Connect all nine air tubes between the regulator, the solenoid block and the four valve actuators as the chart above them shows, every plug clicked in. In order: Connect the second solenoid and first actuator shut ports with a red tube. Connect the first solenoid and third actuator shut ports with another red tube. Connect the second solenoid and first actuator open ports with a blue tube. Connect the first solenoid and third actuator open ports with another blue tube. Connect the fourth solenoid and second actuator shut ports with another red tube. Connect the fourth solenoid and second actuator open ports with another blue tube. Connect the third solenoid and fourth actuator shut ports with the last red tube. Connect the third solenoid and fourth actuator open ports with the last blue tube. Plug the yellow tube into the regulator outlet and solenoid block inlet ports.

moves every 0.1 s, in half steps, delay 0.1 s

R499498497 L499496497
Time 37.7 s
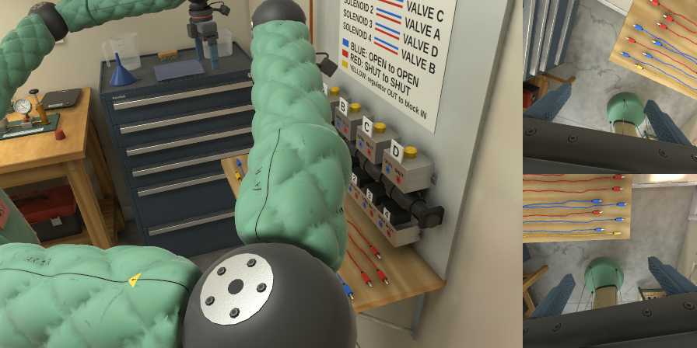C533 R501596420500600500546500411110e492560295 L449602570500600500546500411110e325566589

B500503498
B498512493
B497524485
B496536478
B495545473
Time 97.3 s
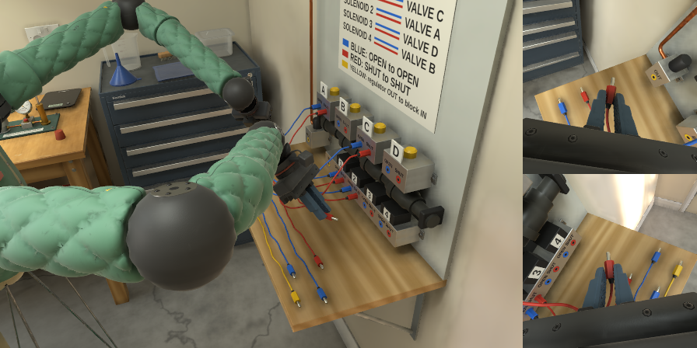C533 R521651440559576473449508414013e467573337 L486651557528577558593495463013e384565604

R464470486497464503500 L498448419501540502500e509476486
R482480488498464501500 L521456410501540502500e529478472
R498490489498466501500 L542460407501538502500e544482461
R508494492496466501500 L554462402501538502500e554486453
R514496493496466499500 L559464403502536500500e557488450
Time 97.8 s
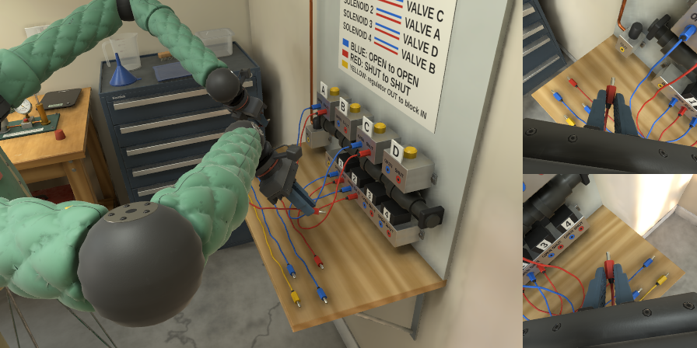C533 R516646437563577489478505403013e461570323 L490639536544576547575497434013e384557601

R514496493498468500500 L559466405500536500500e555490449
R512496493498466500500 L560464403500536500500e553494449
R513498495496466499500e487504476 L557464406502536500500e551496448
R521508497496468499500 L562468410502536500500e551502450
R534520502498468500500 L567472413500536500500e551506450
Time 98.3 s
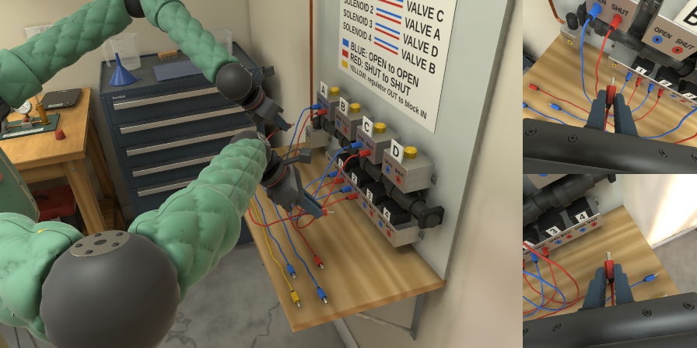C533 R520646435564576506508501400013e456570314 L506631512556576533551500414013e396553589

R549550509498474500500 L564488437500530500500e547516456
R560570516498480500500 L557502466500522500500e536522469
R567582522500488500500 L550512489500514500500e530528478
R566582524500492500500 L540516503499510498500e524530485
R562580523500494498500 L534514506499506498500
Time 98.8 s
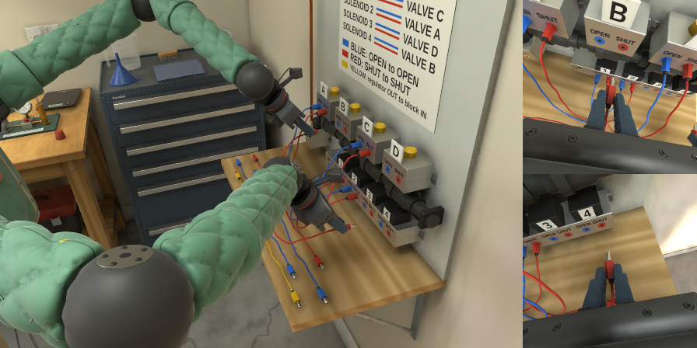C533 R535662438562577516525500403013e458576316 L522631500560577521532500405013e405554580

R557568519500496498500 L533512508500506498500
R550544516 L536506506
R542518514 L533502510
R524502510500498500500 L521498509
hold
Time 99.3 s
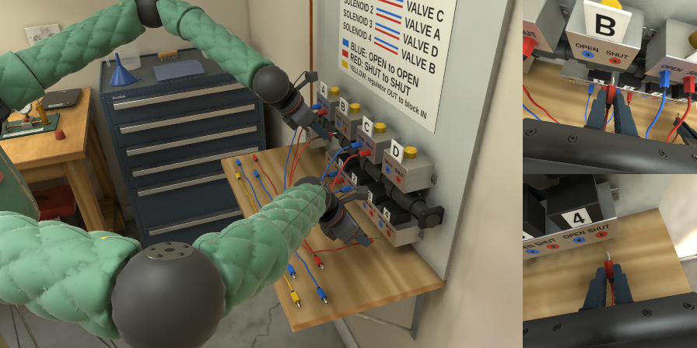C533 R549675442562577518528500404012e464584325 L531634502562576519529500404013e409558577

hold
hold
hold
hold
hold
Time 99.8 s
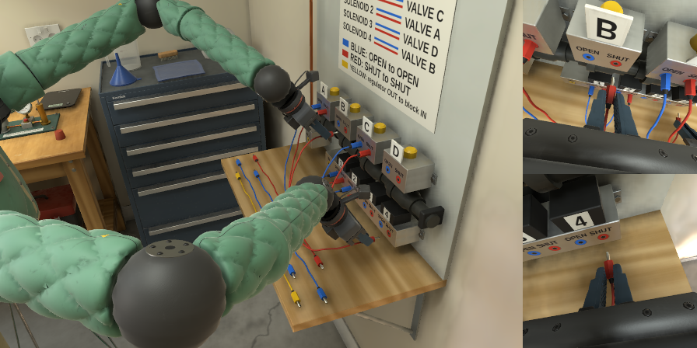C533 R549675442561577519529500404012e464584326 L531634502562576519529500404013e409558577

R496496501 L496496501
hold
hold
hold
hold
hold
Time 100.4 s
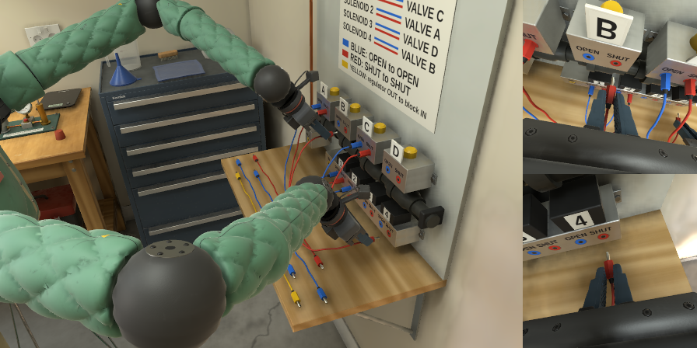C533 R549675442561577519529500404012e464584326 L531633502562576519529500404013e409558577

R509492506500500502500 L509494506e513508487
R520488511499498504500 L518492510e516510483
R524490512 L522492509500500502500e519514482
R521496509 L521496509e518518484
R515496508 L517496506e518520486
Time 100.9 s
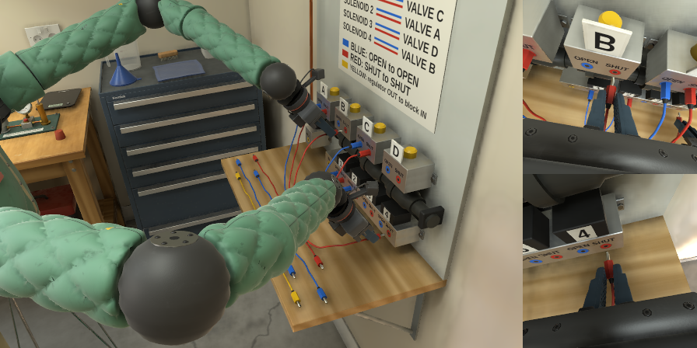C533 R553674444560578519529500404012e465583328 L535633503561577519529500404013e410558576

R511494505 L511498505e515518487
R507496504 L507496504e515516487
R507496504 L507496506e516514485
L505496503499500498500
L503496503
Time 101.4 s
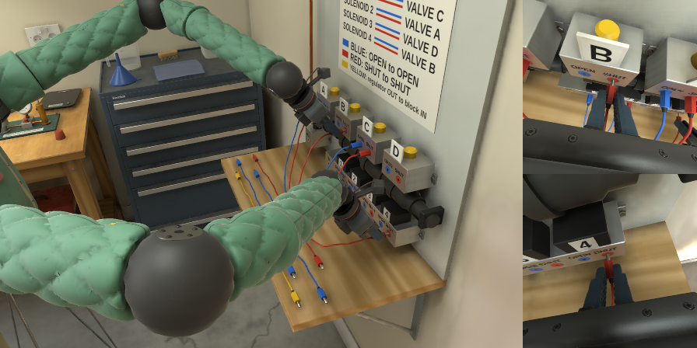C533 R556674445560578519529500404012e466583331 L538633504561577519529500404013e411559575

hold
hold
R507496504 L507496506
R515496506 L513496507
R521496509 L519496508
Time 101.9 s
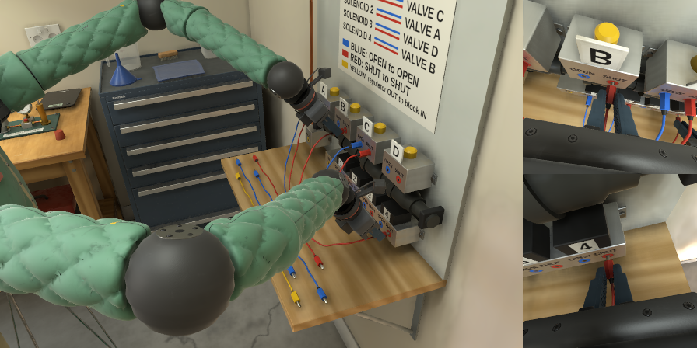C533 R557674445560578519529500404012e466583331 L539633504561577518529500404013e411559575

R522496509 L524496510
L522498509
R513498505501500496500 L513498507
R503496503 L505498503
R496496501 L498498501
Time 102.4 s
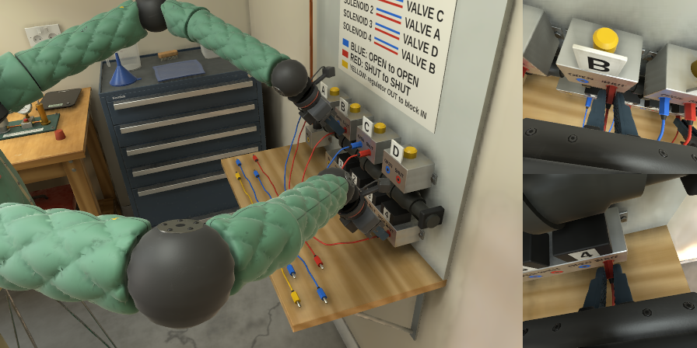C533 R559674445559579518529500404012e467583334 L541633505560578518529500404013e412561574

R494496501 L496498501
hold
hold
R496496501500500500511 L497498503500500500510
hold
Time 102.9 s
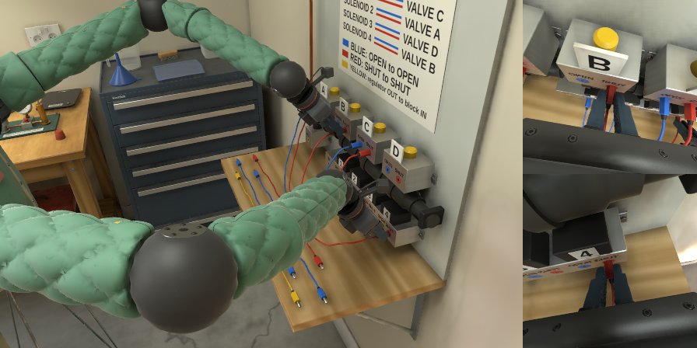C533 R559674445560578519529500404012e467583332 L541633505562577518529500404013e412560575

hold
L496496501
R494492501 L494492501
R480476497e501492504 L481476495e504494493
R463458491500502500500e496480493 L465462492500498500500e497484497
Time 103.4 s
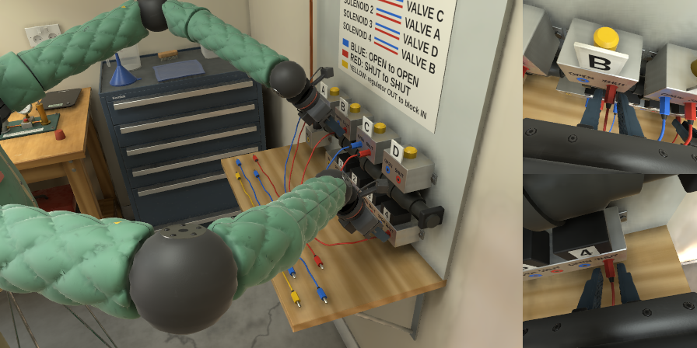C533 R558673445560578519529500404023e466583332 L540633505561577518529500404023e411560575

R440436484500512500500 L451460491500488500500e497480495
R423426478500524500500 L446474496500476500500e505488487
R417422479500534500500 L449486498500466500500
R417424479498538500500 L451496501500462500500
R421426480498540501500 L452500503500460500500
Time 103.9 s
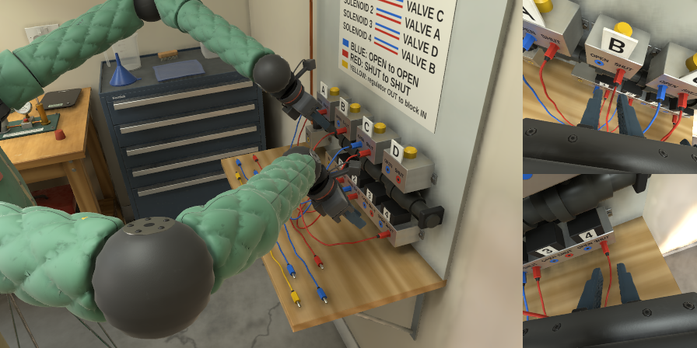C533 R541657440563577508511501401023e462575324 L528626503557577529546500411023e409553575

R423430478500540502500 L451502509500460500500e518498473
R430442474500542500500 L445506518500460502500e512498482
R439456469498542500500 L438512529501460502500e508504492
R454472469498540501500 L435522542502462500500e503514505
R467486466500540502500 L432530554500462500500e496520516
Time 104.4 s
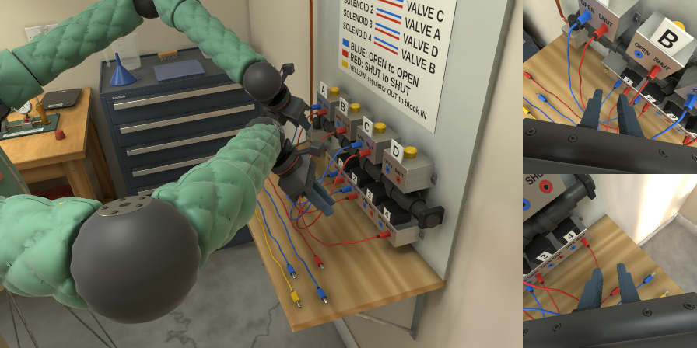C533 R524643433562577486477501403023e460567323 L515629507544577547574500432023e409550572

R478502464500542500500 L427536565500460502500e490522524
R484510461498542500500 L426540573500460502500e486528532
R487516460498540500500 L423542577500460500500e484530535
R487516458498540500500 L420544578500460500500e481532539
R489520458498542500500 L424544573500458500500e484536535
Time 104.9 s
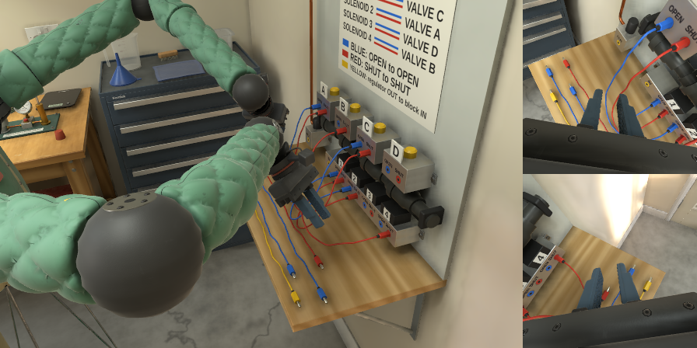C533 R520645423553577465444500417023e460567324 L497639525525577559592500461023e404553581

R490524463500540500500 L431546566500460502500e489542530
R491540469500540500500 L441558558500460502500e497546522
R494552474498540500500 L454568547500462500500e507552512
R496570483498540500500 L468582534500460500500e520564501
R496584489498540500500 L476594523500460502500e531572489
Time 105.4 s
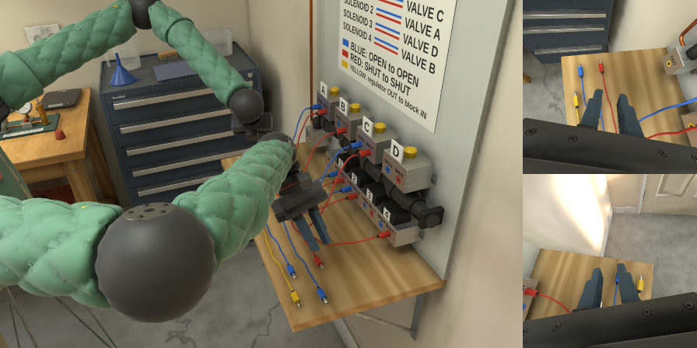C533 R518655414537577448418500442023e463572327 L482654539503577564600500495023e400562589

R497594497498538500500 L488598509500462502500e540576478
R498596500500536500500 L493598503500464500500e541578475
R496578501500528498500 L496578499500472500500e534568477
R496554499500518498500 L496554499500482500500e528550478
R496524501500510500500 L496524501500490498500e518532486
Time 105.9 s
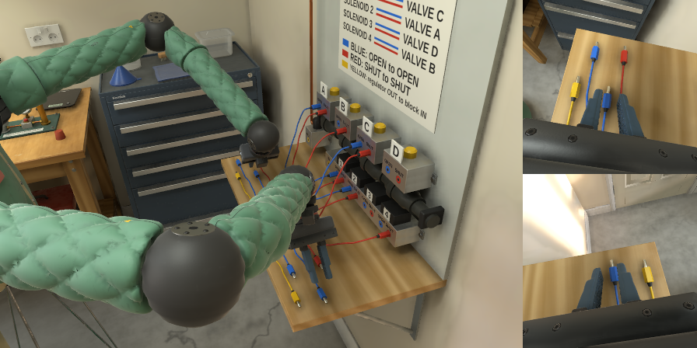C533 R518678414520576439405500469023e468586336 L480678541483577562597501525023e406578586

hold
hold
hold
R500512500500498500500 L502512500
R500524498 L504524501
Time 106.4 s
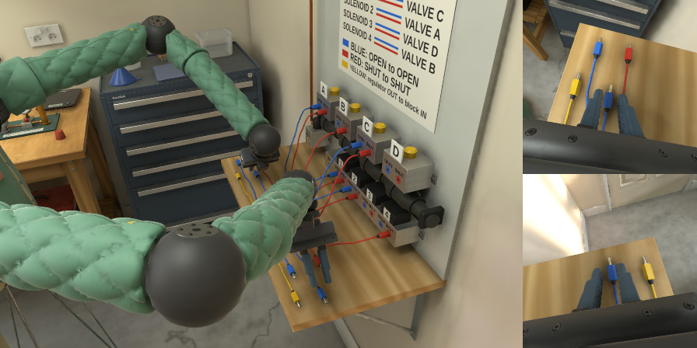C533 R518680414518577438404500472023e469588337 L480680541482577561596500528023e407581586

R500530498 L504532501
R500526500 L500528500
R498516501 L496518499
R496506501 L498506501
L498500501
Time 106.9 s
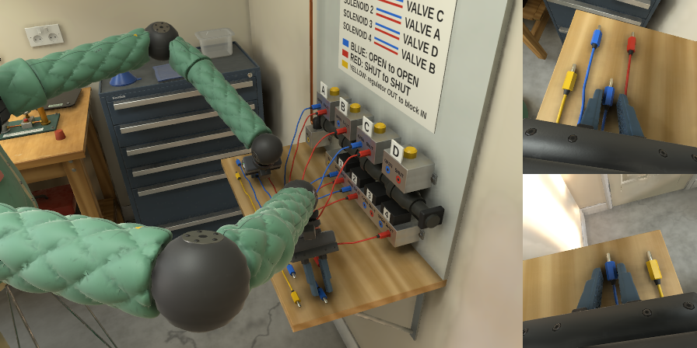C533 R519687413518577438404500471023e469592338 L481687541482577561596500528023e409585585

hold
R498500501500500500478 L498500501500502500477
hold
L498502501500500500500
hold
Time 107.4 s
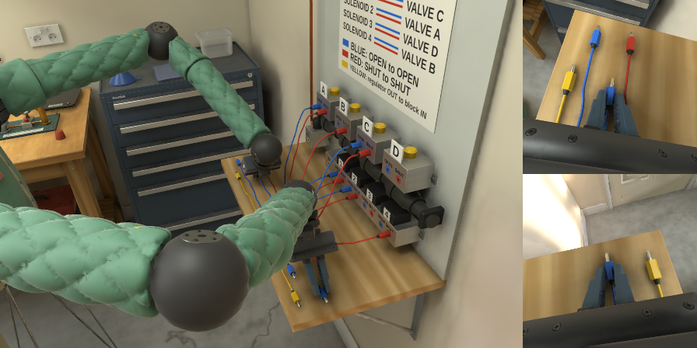C533 R518687413519576438404500471013e469592338 L481687541482577562596500527013e409585585

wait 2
R496476501 L496476499e503492495
R495448503 L495448497e501478496
R492412506500496500500 L496412493500504500500e497456497
R490392508500492500500e497448497 L496396491500508500500e492450500
R491392510500480500500e493446494 L498392489500518500500e489448502
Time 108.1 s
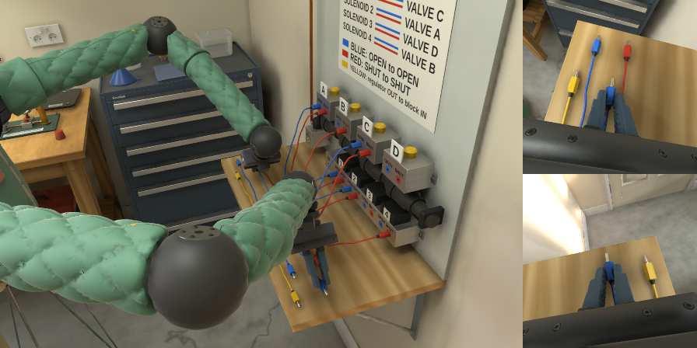C533 R518679414519577439405500470013e468587336 L481678541483577562596500527013e407579585

R497404514500470500500e491450494 L502404490500530500500e489454502
R499420514498462500500 L506420491500538500500e487456501
R501434515498462500500 L510436492500538500500e487460501
R503446515500462500500 L512444491500538500500
R502456519500462500500 L515448487500538500500
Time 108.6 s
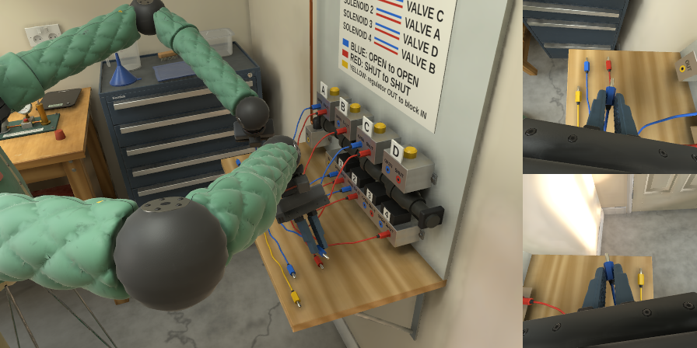C533 R517656417535576446416500446013e465573331 L482656538499577564600500501013e402564588

R501464521500460500500 L519452480500538500500
R498470524500462498500 L522458476500538500500
R498476526500462500500 L525460473500540500500
R499482531500460500500 L527460471500540500500e499482494
R501484531500460500500 L530464470500540500500e502484492
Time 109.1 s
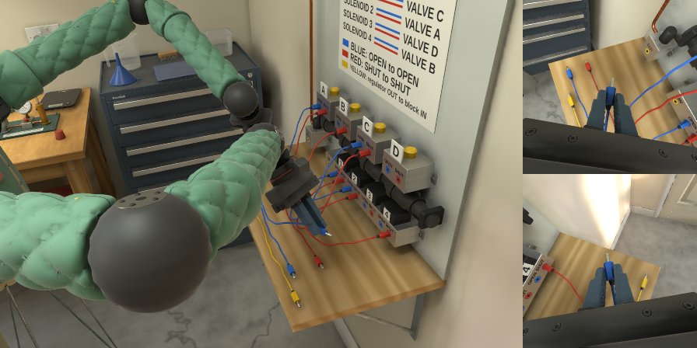C533 R518648422551577460438500421013e462568326 L488645532521577561595500467013e398557589

R499488533500460500500 L532468468500538498500e504490493
R497492532500460500500 L532470466499538498500e503496495
R498496534500462498500 L533470465498538500500e503498495
R498496534500462498500 L535470465500540500500e505500495
R500496537500460500500 L537470465500540500500e505500495
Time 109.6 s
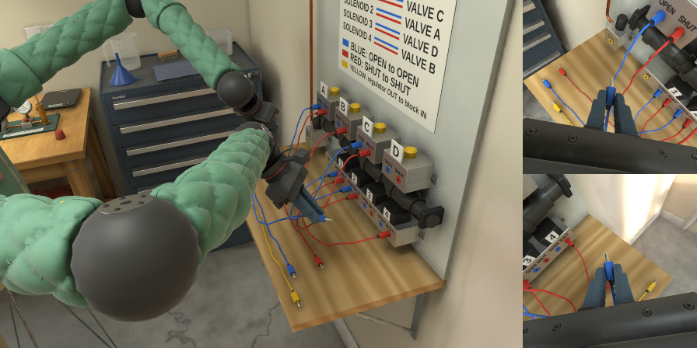C533 R518646430561576480469500405013e460567323 L496637524540577550578500438013e397552588

R500498537500460500500 L537470465498540500500e505502495
R502504535500460500500 L537472465498540500500e505506497
R510512537500460500500 L541474466500540498500e509510496
R520522539502462500500 L545480467500538498500e514514493
R536544539502466500500 L547492474498534500500e516520493
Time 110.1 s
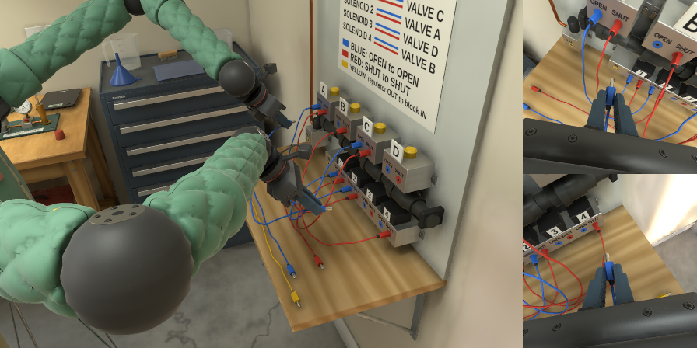C533 R520647439565576502504499400013e459568320 L507630515555577533552500414013e397550588

R551566536500472500500 L549500485498528500500e518524492
R563578531500480500500 L546508494498520500500e521526490
R564582525500486500500 L541514501500512500500
R563580521500492498500 L536516504500508498500
R561572518500494498500 L534514504500508498500
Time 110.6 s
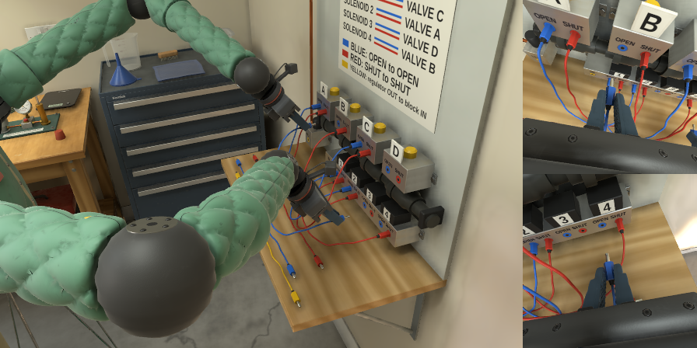C533 R533664448562577516526500403013e463576326 L519631511560577520532500405013e399554586

R552544516e522530546 L535506508
R542518514500498500500e519516543 L533502510
R524500510e513508532 L521498509
Re509508523
hold
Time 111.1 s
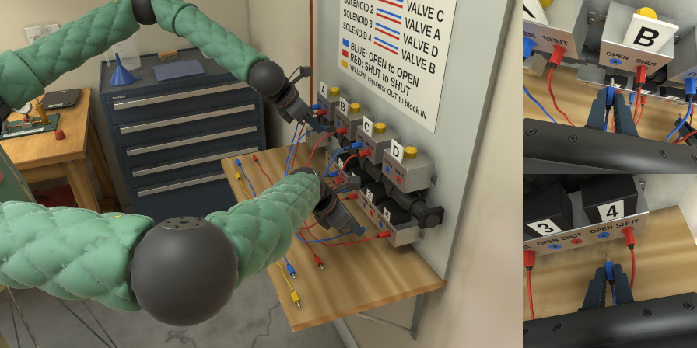C533 R546675451561577518529500404013e467582333 L528634512561577518529500404013e403557584

hold
hold
hold
hold
hold
hold
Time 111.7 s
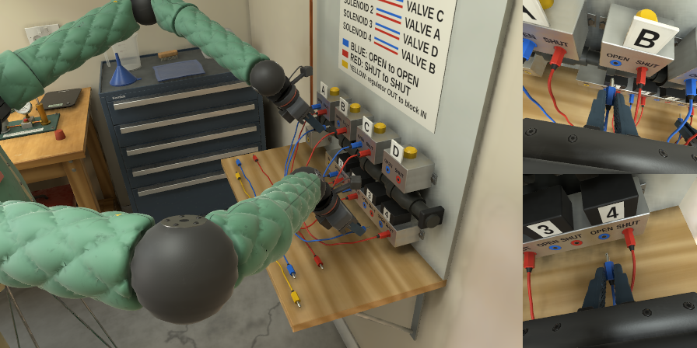C533 R546675452562577518529500404013e467582334 L528634512562577518529500404013e403557584

hold
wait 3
R511494505 L509494504500502500500
R525494508 L521490509500504500500
R530494511 L526492510e518510484
R526496510 L522494509
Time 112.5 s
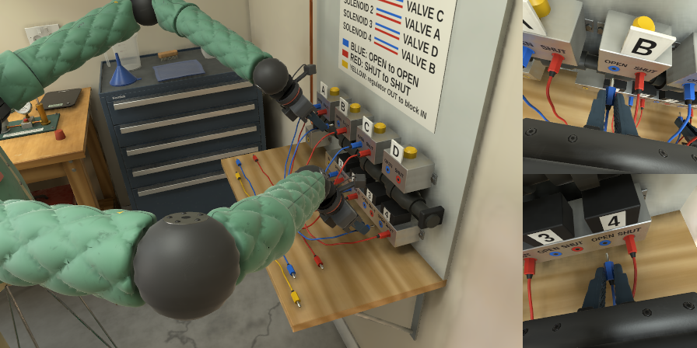C533 R550674452562577518529500404013e467582335 L531633513562577517527500404013e403558584

R517494508 L515496506
R511494505 L511496505
R507496504 L509496504
R507496504 L507496504
R505496503 L505496503
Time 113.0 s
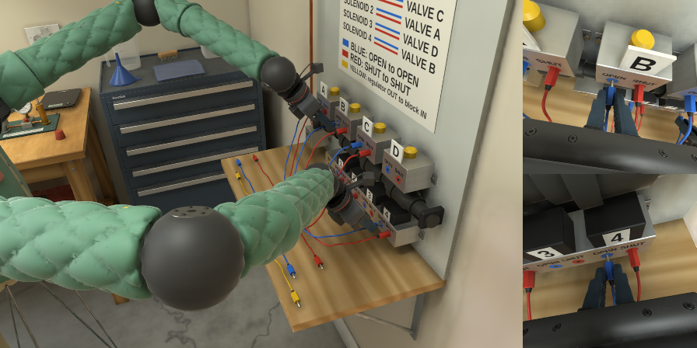C533 R554674454562577518529500404013e468582338 L535633515561577518527500404013e405558582

hold
hold
hold
R509496504 L509496504
R517496508 L517496506
R521496509 L521496507
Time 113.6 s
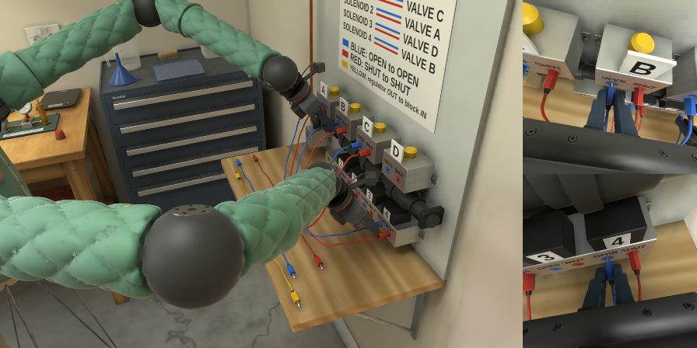C533 R555674454561577518529500404013e469582339 L537633515561577518527500404013e405558581

R522496509 L523498507
R521498509 L521498507
L513498505
R505496503 L505498503
R498496501 L498498500e502504499
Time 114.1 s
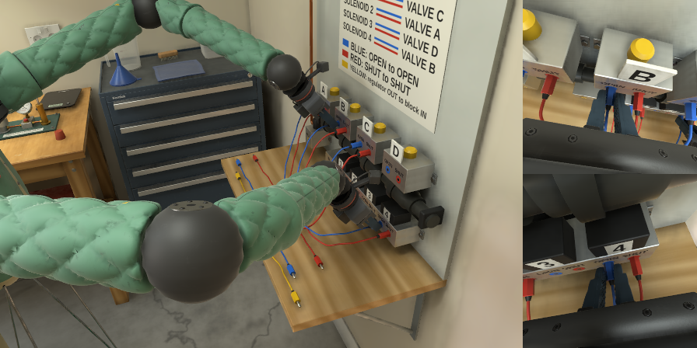C533 R556674454560578518529499404013e469583341 L538633516560578517527501404013e407560580

R496496501 L496496499
R496496501
hold
hold
R498496501500500498510 L498496501498500500510
hold
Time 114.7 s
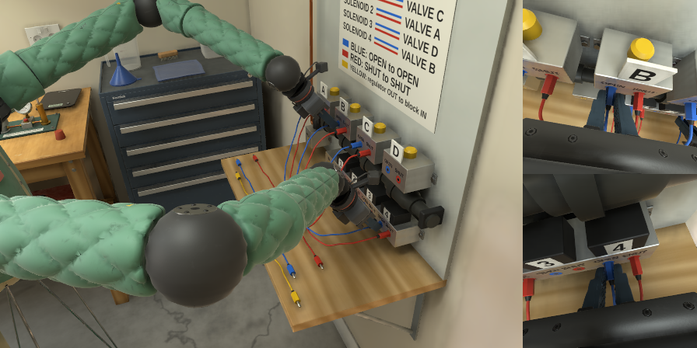C533 R556674454562577518529500404013e469582340 L538633516561577518527500404013e406558581

L496496501500500498500
L496498501
R486486499 L486488499
R471466493 L471468493
R450444486500506500500 L455458492500494500500
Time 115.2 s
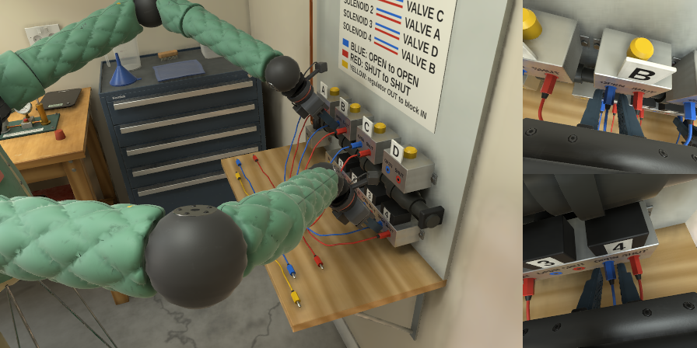C533 R556674454562576518529500404023e469582339 L537633515562577517527500404023e405558581

R429428479500518500500e490466483 L446466494500482500500e500482492
R417420479500528500500e490460489 L446482496500470500500e508484483
R413420476500534502500e491462494 L449492498500464500500e515490479
R413422476500538502500e494464499 L450498503500462502500e515496479
R415426476500540502500e496466507 L449502509500462502500e515498481
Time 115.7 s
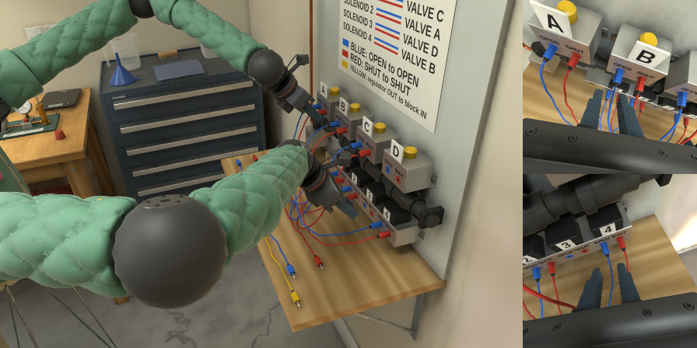C533 R538656449564576508512500401023e465572331 L525626514558576528544500410023e403551581

R421432479500542500500e499468514 L442506519500458500500e509498488
R431444480498542500500 L437510535500458500500
R446464483498540501500 L434518553500458500500
R462484487500542502500 L432526572500458500500e489518522
R474500488500542500500 L429534584500458500500e481520530
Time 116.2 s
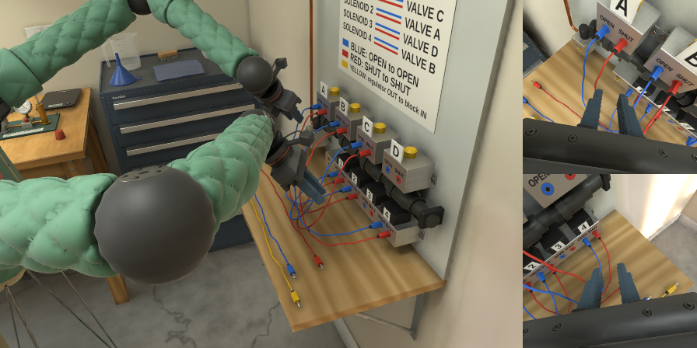C533 R521642443563576486478501403023e463564332 L511629520545577546573499431023e401550582

R482508488498542500500 L427536592500460502500e475522537
R486512489498540500500 L426538598501460502500e472526541
R486512491500540500500 L426536598502460500500e470528542
R486516491500540500500 L424538595500458500500e473534539
R488516491500540500500 L430538590500458500500e473534537
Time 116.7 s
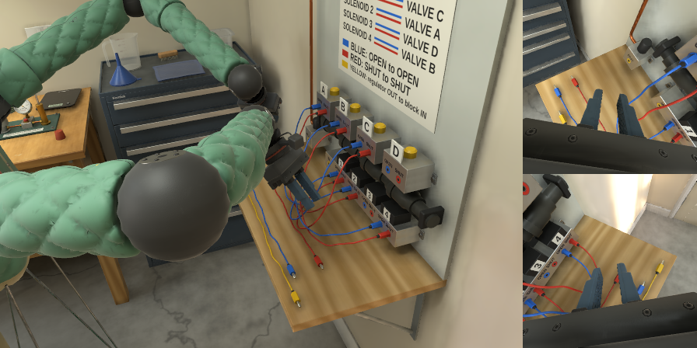C533 R516645440554576465445501417023e466565340 L493639543525577559592500461023e392553593

R492528490500540502500 L437546584500460502500e481538530
R496544491500540502500 L446562576500458502500
R501562496500540500500 L463574553500460500500
R507584497500540500500 L479592538502458500500e535562492
R512596501500538500500 L493600521502460500500e550568479
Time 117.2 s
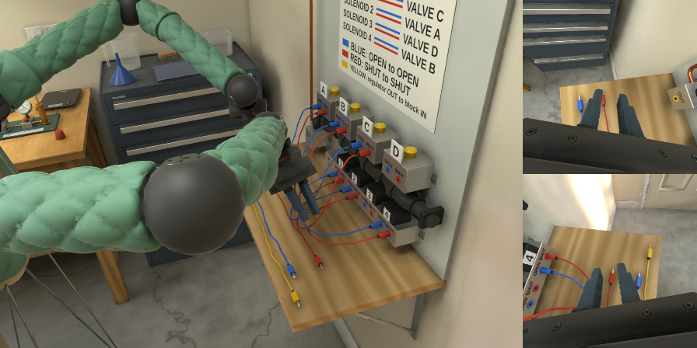C533 R515654438538577448419500442023e470572349 L478653563502577564600500497023e386562602

R514602501500536500500 L502604509502464500500e556574472
R512592503500530498500 L504592501500468500500e552570471
R508572502500524498500 L504570499500476500500
R504538501500514498500 L502538499500486498500
R499516498 L499514498
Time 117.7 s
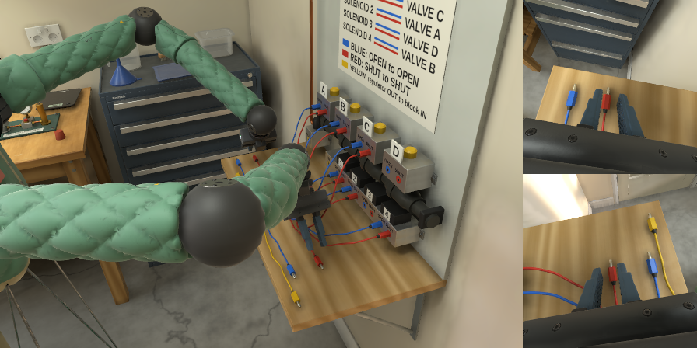C533 R519678439521576439405500468023e474588359 L479678567482577562596501527023e395577597

L497500497
L499496498500500500500
hold
L500498498
R500498500
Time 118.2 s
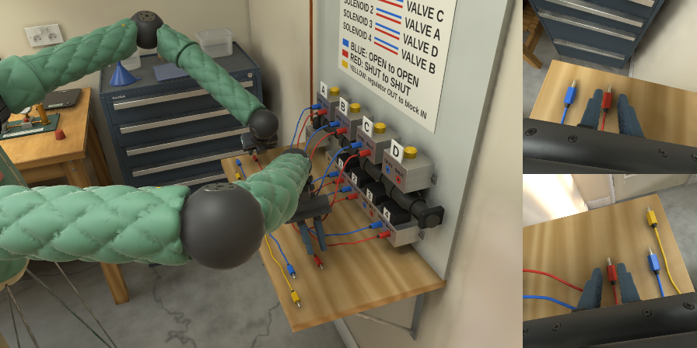C533 R519680439520576439405501470023e474589360 L479680567481577562596500529023e396579597

hold
R499494498 L499492498
hold
hold
hold
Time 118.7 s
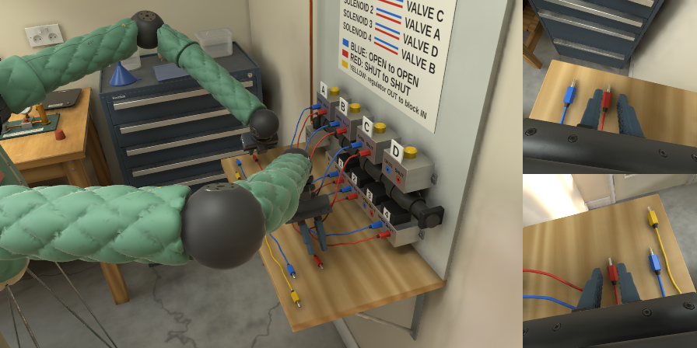C533 R519680439520576439405501470023e474589360 L479680566481577562596500529023e396578597

R500512500500502502500 L499512498
R500524500 L499526498500498500500
R500532498 L499534498
R499528498 L498528500
R496518499 L496518499
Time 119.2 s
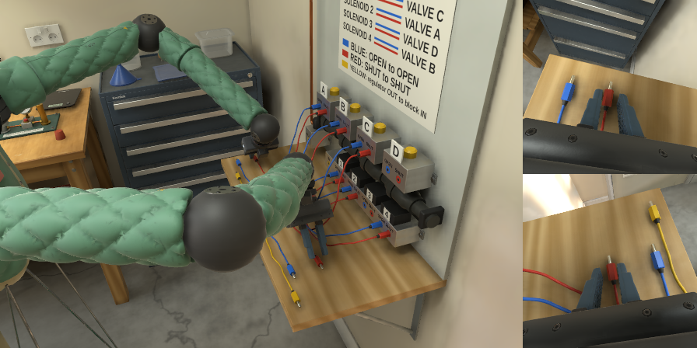C533 R519684439519576438404500471023e475592361 L479684566481577561595500530023e397581596

R496506499 L496506499
hold
hold
R498500500502500500476 L499500498500500500477
hold
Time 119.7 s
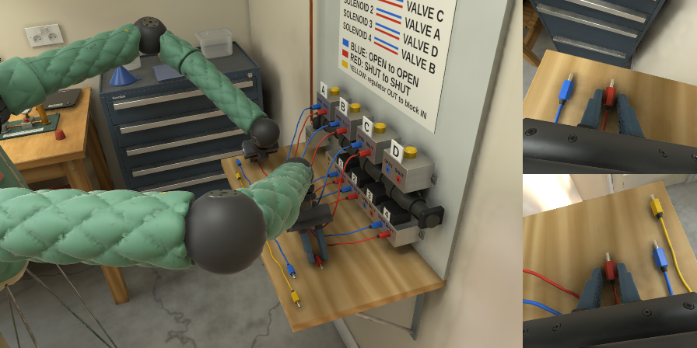C533 R519687439519576438404500471024e475593362 L479687566481576562595500530023e398583596

hold
L498500500
hold
hold
R498476500 L499476498e506490493
R496446501 L497446495
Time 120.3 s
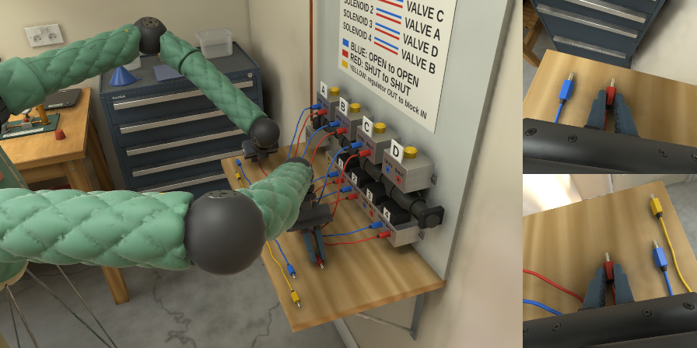C533 R519687439519577439404500471013e475593361 L479687566481576562595500530013e398583596

R491412504500498500500e499456504 L496410491500502500500
R485394505500496500500e497420514 L491394488500504500500
R480384506500488500500e492408506 L491384484500512500500
R478386507500480500500e489422495 L490388481500520498500
R477396503500472500500 L495398470500530498500
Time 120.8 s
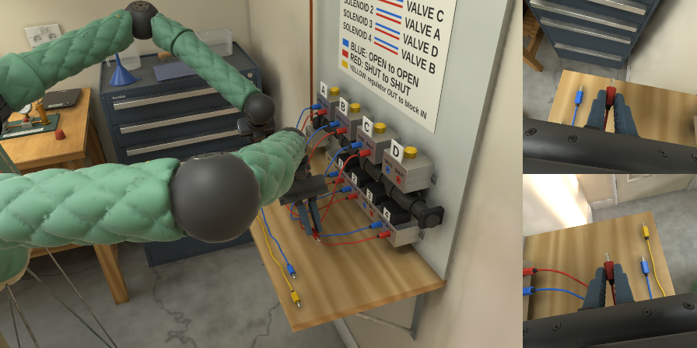C533 R516664441523577440406500465013e473577359 L478664564485577562597500524013e393571598

R484404498500466498500 L501408453500536498500e494454492
R494424488500462498500 L511434433500538498500e513466478
R506444481500462498500 L522454413500538498500e531472464
R517462471500464498500 L531476400500538498500e548490454
R523470470502464499500 L537486394500538498500e553496451
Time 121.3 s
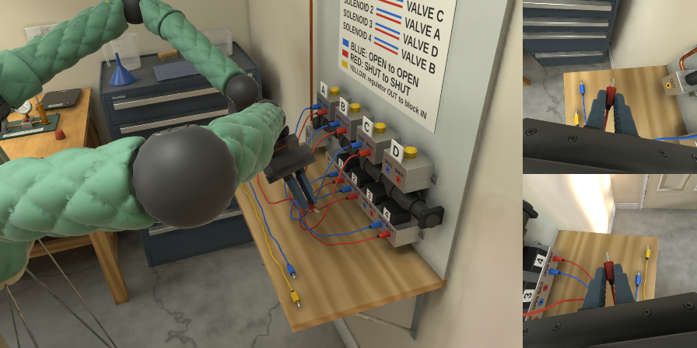C533 R515644439541577451422502438013e468562349 L481646548507577564600498492013e391559596

R526476469502462499500 L540494390499538496500e555502447
R526476469502462499500e483516439 L538498388499538496500e556504443
R526476467502462499500e482522434 L539498386499538498500e557506441
R526478467502464499500 L538498390499538498500e552508444
R528478469502464499500 L538496390497538497500e550508442
